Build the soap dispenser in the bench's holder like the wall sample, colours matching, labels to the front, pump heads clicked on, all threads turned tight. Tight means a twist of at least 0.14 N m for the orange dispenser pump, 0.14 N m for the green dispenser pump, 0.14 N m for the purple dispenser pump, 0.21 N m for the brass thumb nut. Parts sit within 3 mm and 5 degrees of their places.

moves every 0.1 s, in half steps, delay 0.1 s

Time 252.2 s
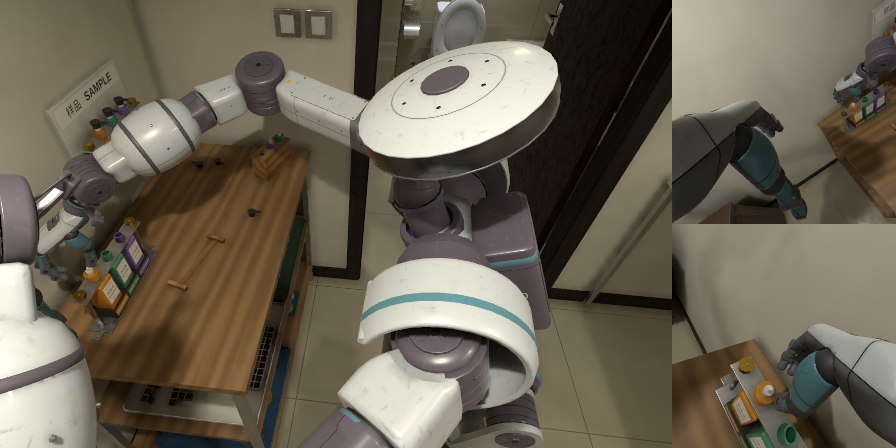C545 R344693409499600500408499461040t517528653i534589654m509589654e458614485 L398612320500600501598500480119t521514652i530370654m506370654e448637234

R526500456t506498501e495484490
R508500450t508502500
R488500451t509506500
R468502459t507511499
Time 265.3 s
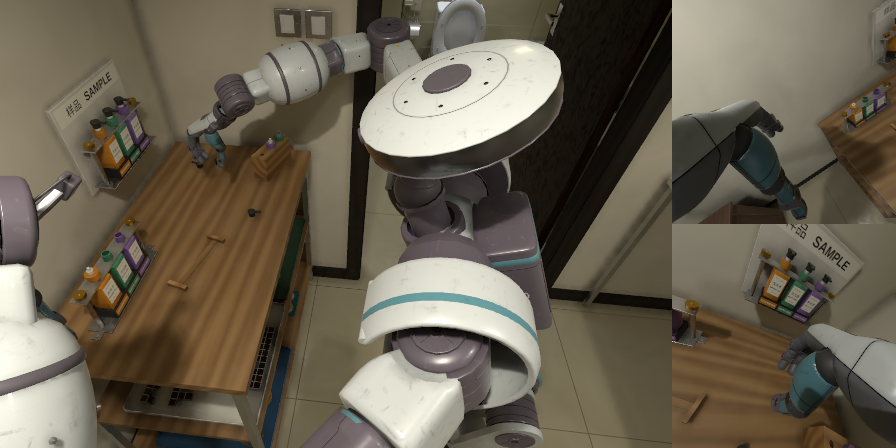C545 R410681506500600501410500543045t521526653i533591655m509591654e541612537 L398613320500600501598500480119t521514652i530370654m506370654e448637234

R561504607500474500500
R562504605500474500500
R562508605498474499500
R562506605500474500500
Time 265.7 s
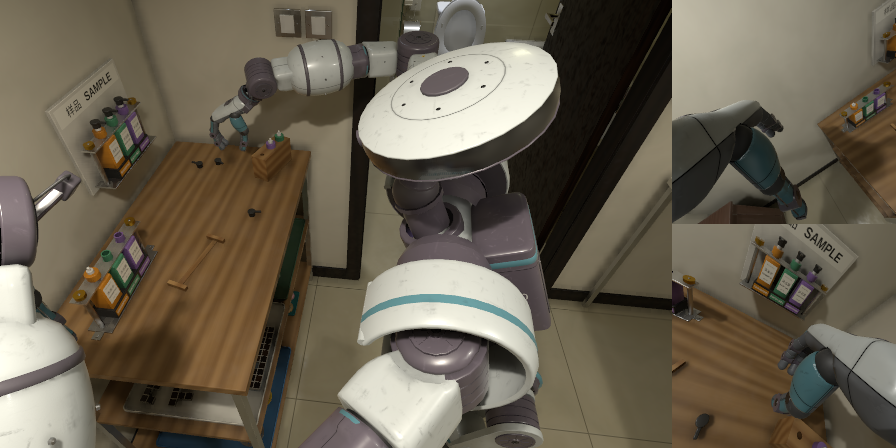C545 R422682527500600500403500526045t521526653i533591655m509591654e561621539 L398612320500600501598500480119t521514652i530370654m506370654e448637234

R561506607500474500500
R560508605500474500500
R558512600500476500500
R552518591500478500500
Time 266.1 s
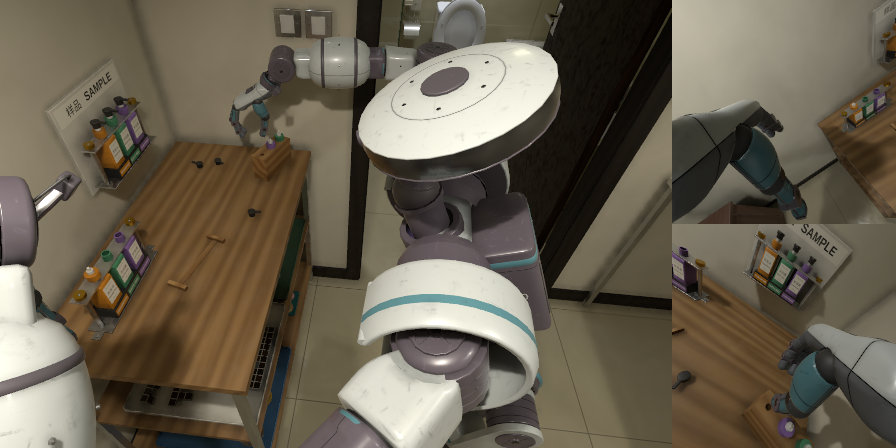C545 R434683548500600500400500508045t521526653i533591655m509591654e574627538 L398612320500600501598500480119t521514652i530370654m506370654e448637234

R541530570501482498500
R527542548501488498500
R513546524
R505544510
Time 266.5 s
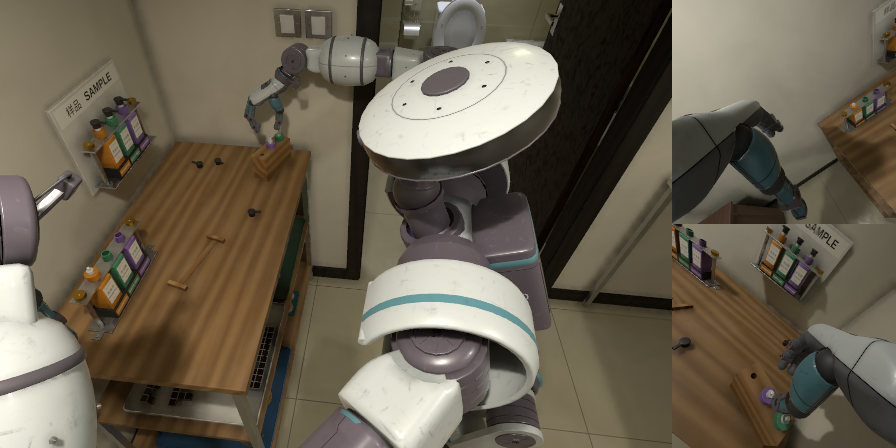C545 R443689563500600500400500495045t521526653i533591655m509591654e577629537 L398612320500600501598500480119t521514652i530370654m506370654e448637234

R502526501
hold
R500500500
hold
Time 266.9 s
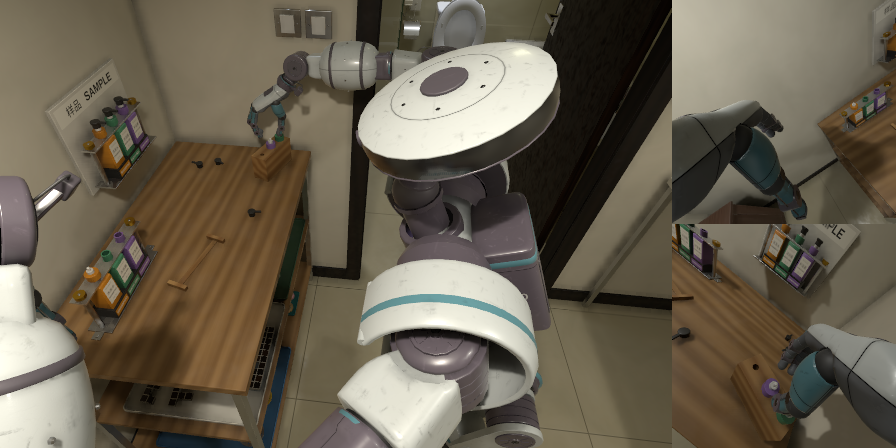C545 R444695564500600500400500495045t521526653i533591655m509591654e577629537 L398612320500600501598500480119t521514652i530370654m506370654e448637234

hold
R500524494500498500500
R502544490
R503556492502498501500
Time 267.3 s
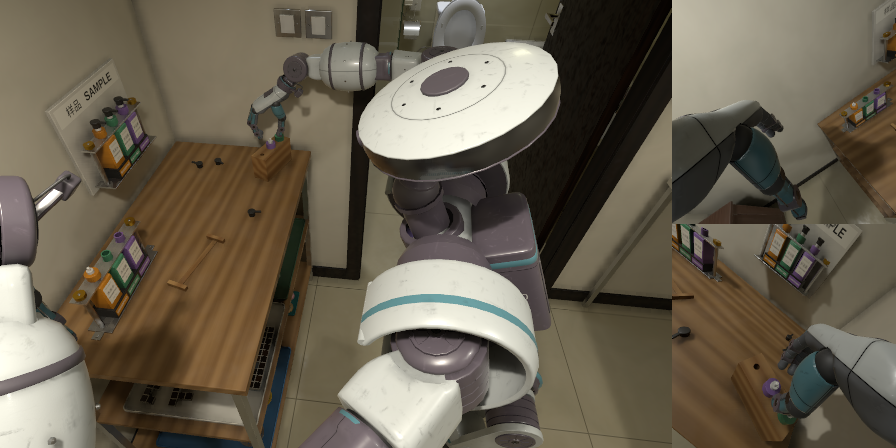C545 R444697563500600500400500494045t521526653i533591655m509591654e577629537 L398612319500600501598500480119t521514652i530370654m506370654e448637234

R501548496
R501530498
hold
hold
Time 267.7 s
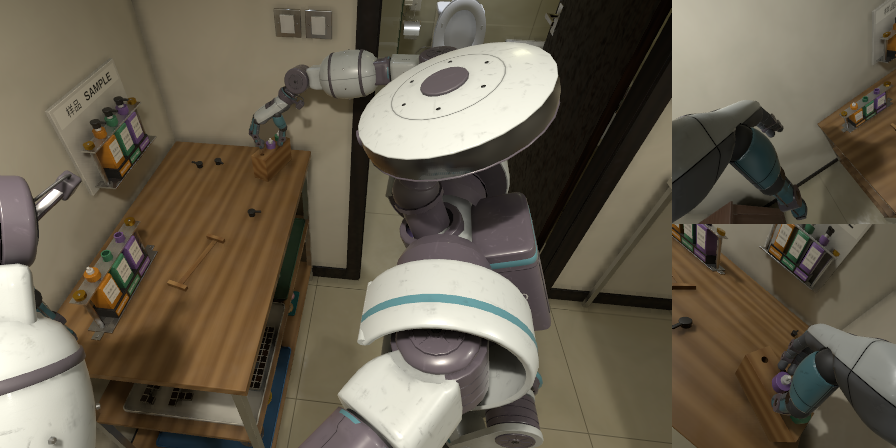C545 R444705563499600501400500494044t521526653i533590655m509591654e577629537 L398612320500600501598500480119t522514652i530370654m506370654e448637234

Rt500502500i501498500m500499500
R497500501t500505500i500495500m500495500
Ri500495500
Rt500505500i500494500m500495500
R500500500t500504500i500494500m500495500
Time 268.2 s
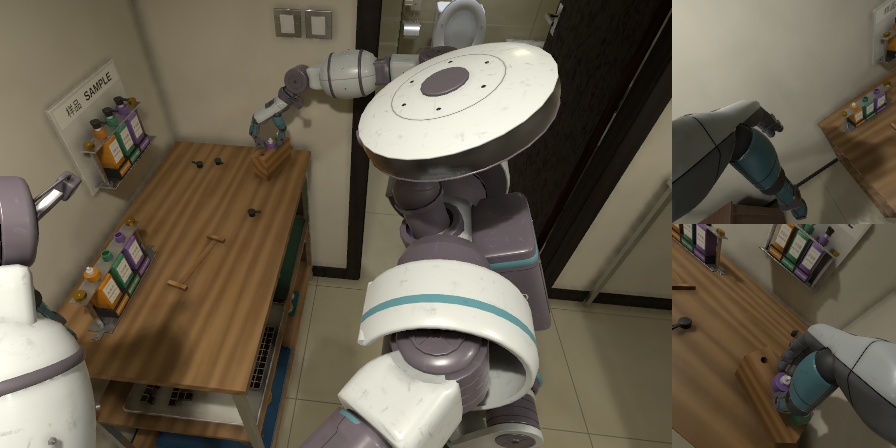C545 R443705563499600501400499494037t521529653i533587655m509587654e576629538 L398613320500600501598500480119t521514652i530370654m506370654e448637234

Rt500504500i500494500m500495500
Rt500504500i500494500m500495500
Rt501500500i500499500m500495500
Rm500495500
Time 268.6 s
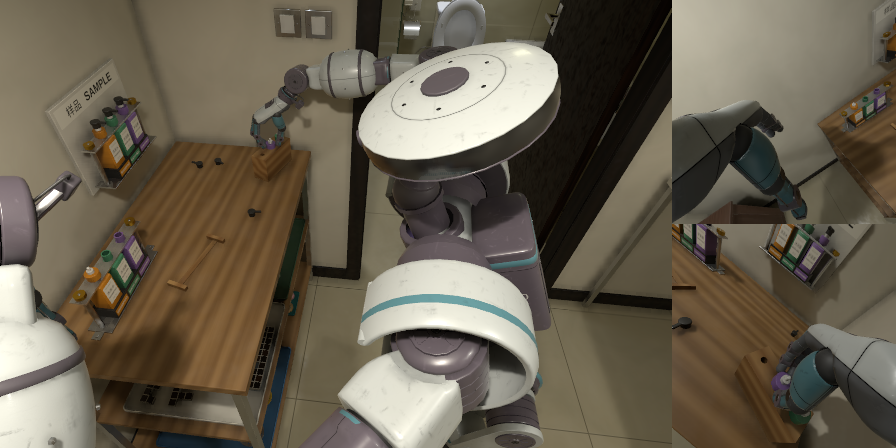C545 R444705563500600501400500494028t521532654i534581655m509581654e576629538 L398612320500600501598500480119t521514652i530370654m506370654e448637234

R500496500t501507498i499495498m500498499
R500478500t501515497i499492498m499497498
R500452500t500513497i499494498m499498498
R500426500t500513497i499493498m500497498
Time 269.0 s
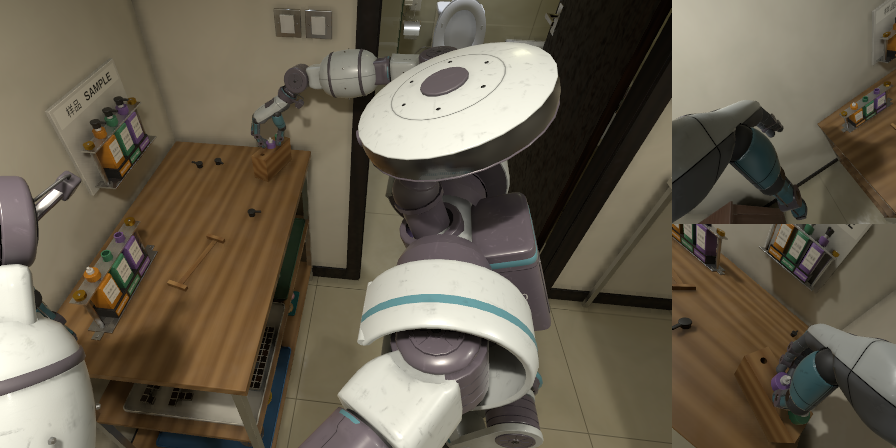C545 R444703563500600501400500494026t522533653i534580655m509579654e577629537 L398613320500600501598500480119t521514652i530370654m506370654e448637234

R500410500i499492498m500496498
R500416500t501513497m500495498
R500432500i499491498
R500462500t502515496m500494498
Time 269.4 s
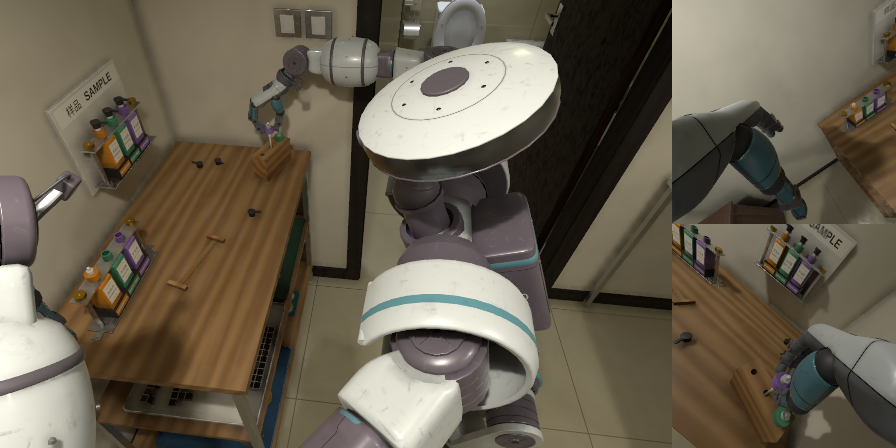C545 R444687563499600501400499494026t520534653i534580655m509580654e578629537 L398612319500600501598500480119t522514652i530370654m506370654e448637234

hold
Ri499491497
Ri498490497
hold
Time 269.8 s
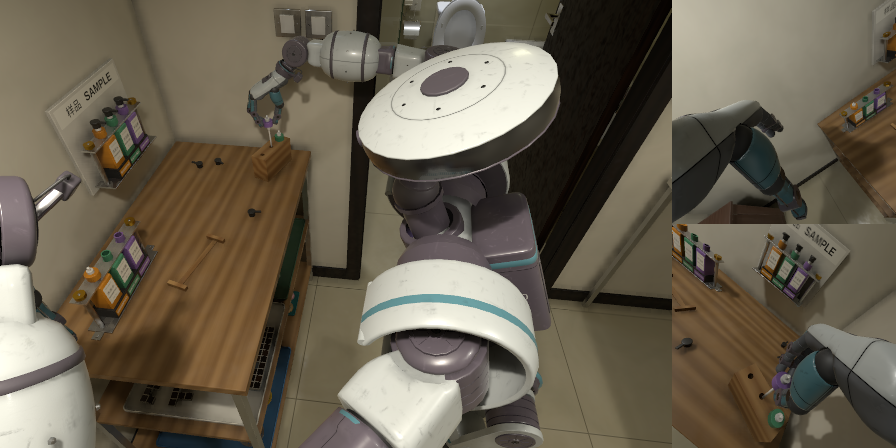C545 R444683563500600501400500494025t520534653i534580655m509580654e578628537 L398613320500600501598500480119t521514652i530370654m506370654e448637234

R498488499
R497468497
R491452490500498500500
R484450479
